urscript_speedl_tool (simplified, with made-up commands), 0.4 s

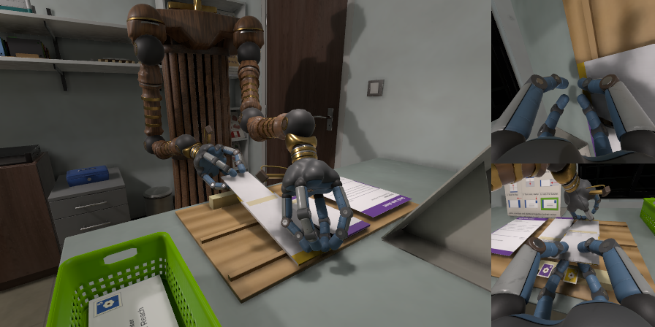R -36 235 711, 70 25 -67, -59 73 -35, 33, tips 0 -26 178, 26 0 179, 0 26 179, -26 0 179. L 145 285 423, 5 77 -63, -83 38 40, 32, tips 0 26 179, 26 0 179, 0 -26 179, -26 0 179. Base. Camera 330, -1 26 96, 100 2 0

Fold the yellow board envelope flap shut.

right: speedl(in_tool([-0.021, -0.006, -0.067, -0.29, -0.23, 0.01]), a=5)
right: rq_move(213)
right: set_thumb([0.000, 0.000, 0.000])
right: set_index([0.000, 0.000, 0.000])
right: set_middle([0.000, 0.000, 0.000])
right: set_ring([0.000, 0.000, 0.000])
left: speedl(in_tool([0.000, 0.000, 0.000, 0.00, 0.00, 0.00]), a=5)
left: rq_move(209)
left: set_thumb([0.000, 0.001, -0.003])
left: set_index([0.000, 0.000, 0.000])
left: set_middle([0.000, 0.000, 0.000])
left: set_ring([0.000, 0.001, -0.003])
set_base([0.000, 0.000, 0.000])
